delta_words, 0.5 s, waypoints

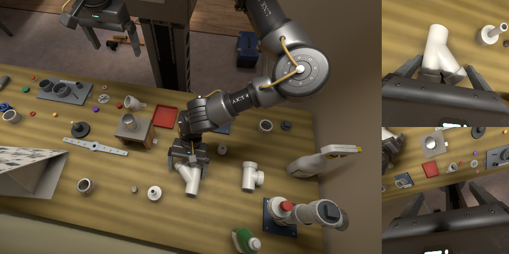R -207 386 440, 0 100 0, -97 0 23, 110. L -19 699 179, -10 87 -49, -98 -1 19, 110. Base. Camera 723, -1 89 45, 100 1 0

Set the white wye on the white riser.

R right 0 L right 0 tipaway 0 close 22
